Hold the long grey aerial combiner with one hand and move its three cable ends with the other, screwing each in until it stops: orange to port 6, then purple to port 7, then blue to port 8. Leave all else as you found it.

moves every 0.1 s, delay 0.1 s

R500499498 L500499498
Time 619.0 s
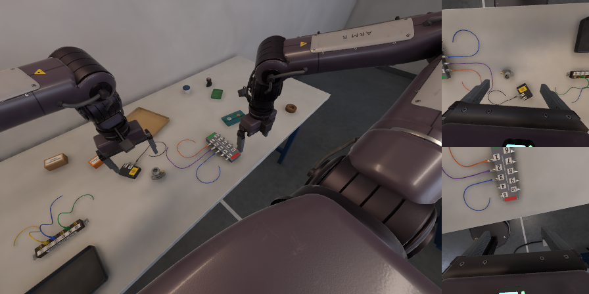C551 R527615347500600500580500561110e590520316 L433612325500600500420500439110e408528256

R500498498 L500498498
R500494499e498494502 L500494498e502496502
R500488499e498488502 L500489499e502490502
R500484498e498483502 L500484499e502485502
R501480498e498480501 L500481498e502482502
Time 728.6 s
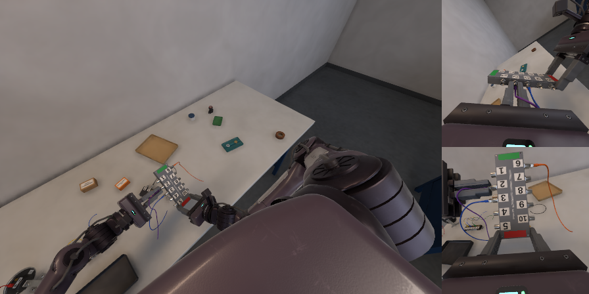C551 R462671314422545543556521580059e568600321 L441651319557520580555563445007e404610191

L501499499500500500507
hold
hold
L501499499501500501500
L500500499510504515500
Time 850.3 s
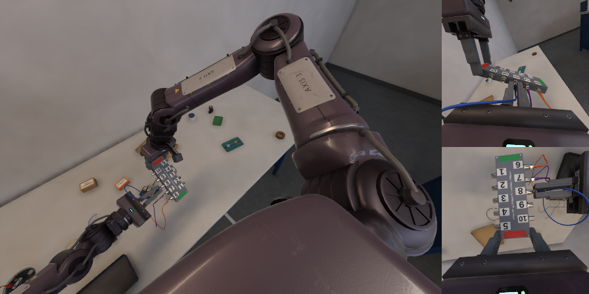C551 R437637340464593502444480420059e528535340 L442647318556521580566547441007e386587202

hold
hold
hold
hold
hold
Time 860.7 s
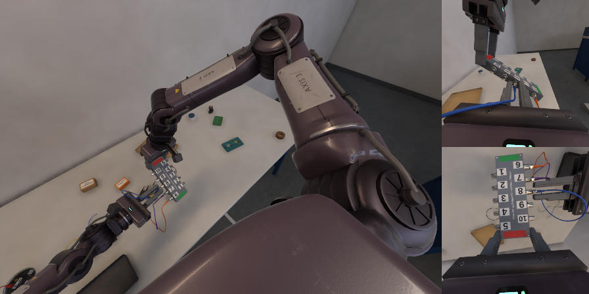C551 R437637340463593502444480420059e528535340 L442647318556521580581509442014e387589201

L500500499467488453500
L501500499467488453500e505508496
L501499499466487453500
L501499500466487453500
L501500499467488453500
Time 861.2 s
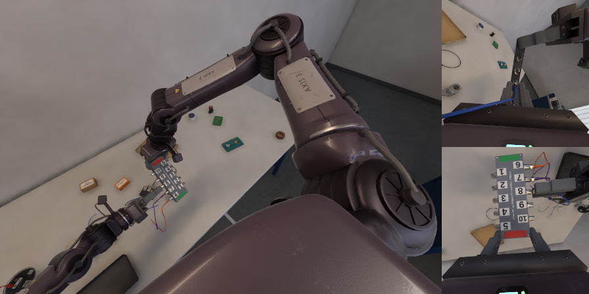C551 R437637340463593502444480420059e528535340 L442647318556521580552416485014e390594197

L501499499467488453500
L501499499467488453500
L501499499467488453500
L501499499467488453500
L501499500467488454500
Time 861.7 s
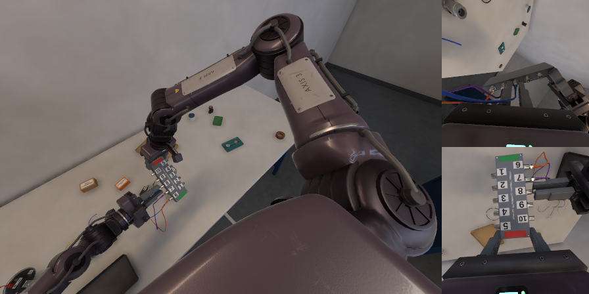C551 R437637340463593502444480420059e528535340 L442648318556520580465418546014e395600193

L501500499466488453500e509509499
L501499499466488453500
L501499499467488453500
L502499499467488453500
L501499500467488453500
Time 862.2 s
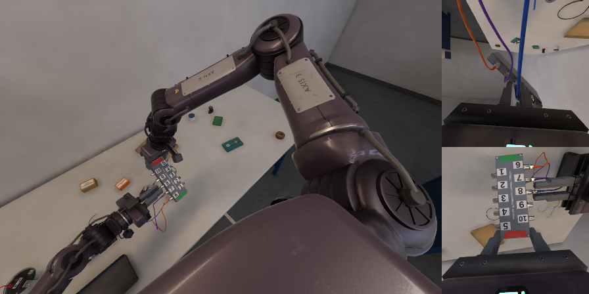C551 R437638340463593502444480420059e528535340 L442648318556521580417513555014e400605190

L501499500467488453500
L501499499467488453500e512511500
L501499499467488453500
L501500499466488453500
L501499499467488453500
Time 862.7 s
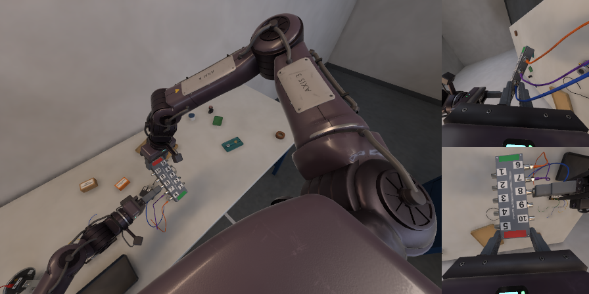C551 R437637340463593502444480420059e528535340 L442647318556521580463593502014e408612189

L501499499467488453500
L501499499467488453500
L501499499467488453500e515509505
L501499499471489459500
L500499500483494477500
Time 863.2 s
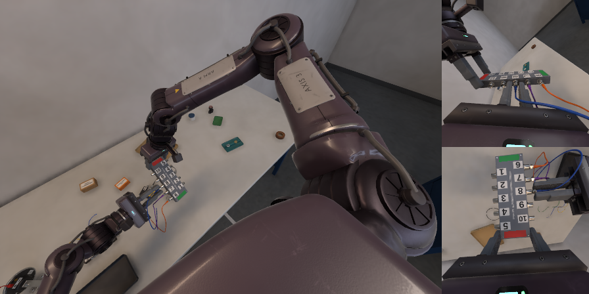C551 R437637340463593502444479420059e528535340 L442648318556520580551568447014e418618189

hold
hold
hold
hold
hold
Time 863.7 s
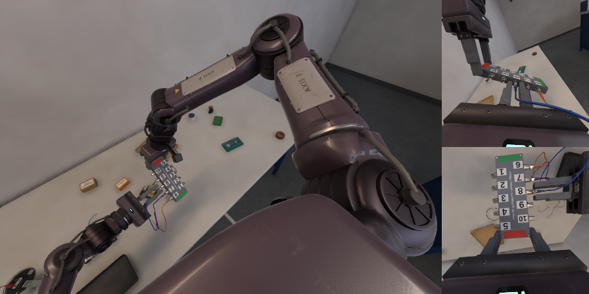C551 R437637340463593502444480420059e528535340 L442648318556521580566547441014e420619190

hold
L501500499500500500486
hold
hold
hold
hold
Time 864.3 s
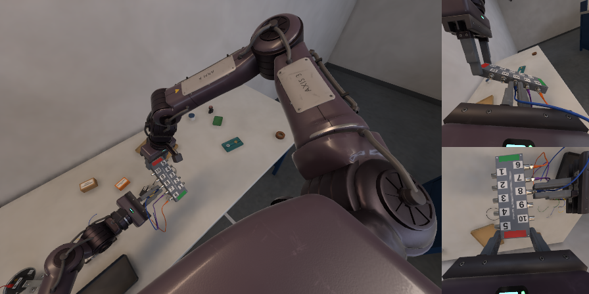C551 R437637340463593502444480420059e528535340 L442648318556521580566547441007e420619190

hold
L501499499505501506500
L501499499517506524500
L501499499528510540500
L501499499532512546500
L501499499533512547500
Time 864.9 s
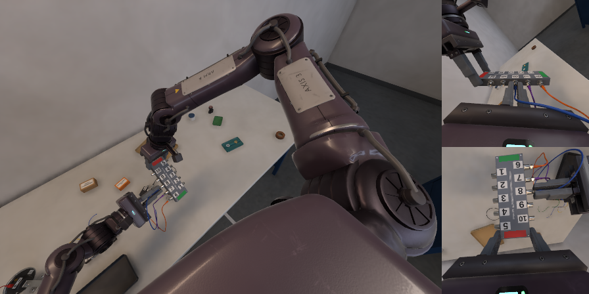C551 R437637340463593502444480420059e528535340 L442648318556521580540578452007e416617189

L501499499533512547500
L501499499533513547500e480487503
L501499499533513548500
L501499499534512548500
L501499499534512547500
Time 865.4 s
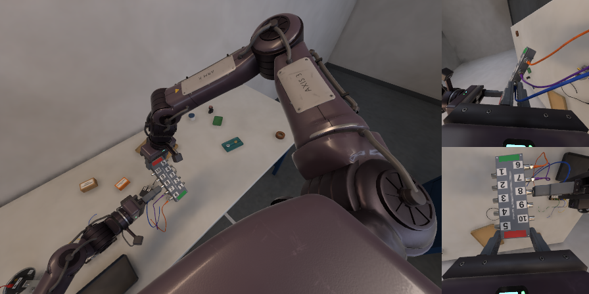C551 R437637340463593502444480420059e528535340 L442648318556521580452587510007e407611189

L501499499533512547500
L501499499533512547500
L501499499533512547500
L501499499533512547500e486487508
L501499499533512548500
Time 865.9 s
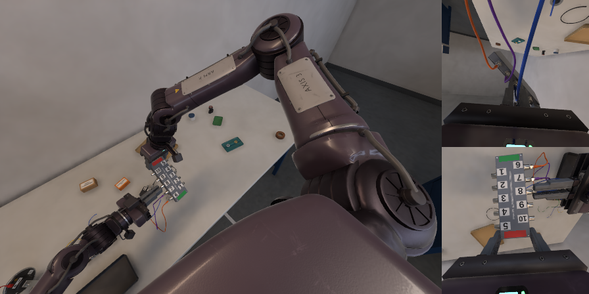C551 R437637340463593502444480420059e528535340 L442648318556521580418498557007e400605190

L501499499533512547500
L501499499533513547500
L501499499534513547500
L501499499534512547500
L502499499533512547500
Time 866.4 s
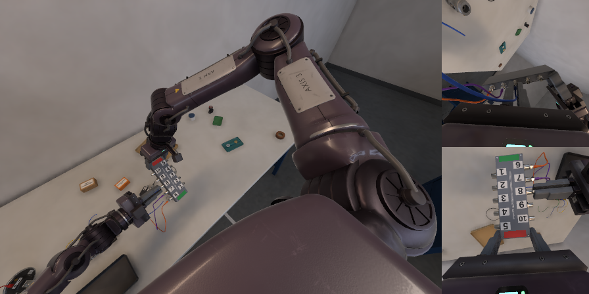C551 R437637340463593502444479420059e528535340 L442648318556521580477411539007e394598193

L502499499533512547500
L501499499534512547500
L501499499534512547500e492489511
L501499499533512547500
L501499499533512547500
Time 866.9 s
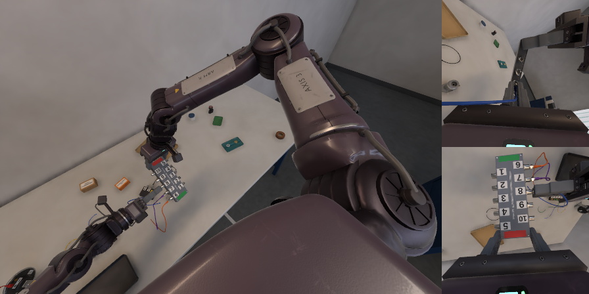C551 R437637340464593502444479420059e528535340 L442648318556521580562425476007e389593197

L501499499534513548500
L501499499533513548500
L501499499533512547500
L502500499529511541500
L501500499516506523500
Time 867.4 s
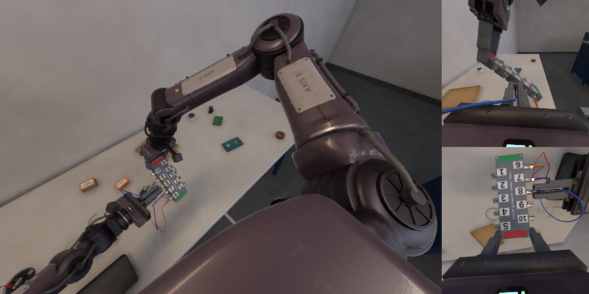C551 R437637340463593502444479420059e528535340 L442647318556521580577524441007e386588202

L501499499505502507500
hold
hold
hold
hold
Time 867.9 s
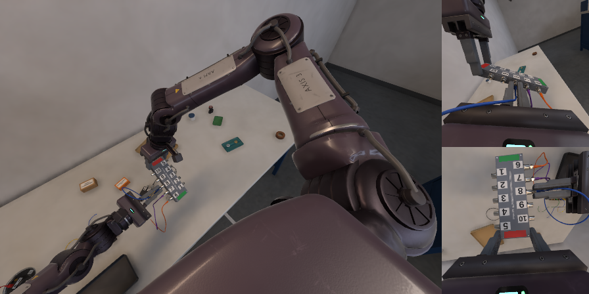C551 R437637340463593502444479420059e528535340 L442648318556521580566548442007e386587203

L501499499500500500510
L501499499500500500507
hold
hold
L501500499496498494500
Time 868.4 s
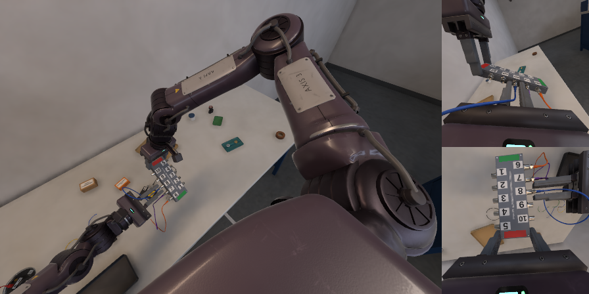C551 R437637340463593502444480420059e528535340 L442647318556521580566547442017e386587203

L501500499483494476500
L501500499472490460500
L501499499468488454500
L501499499467488454500e505508495
L501499499467488453500
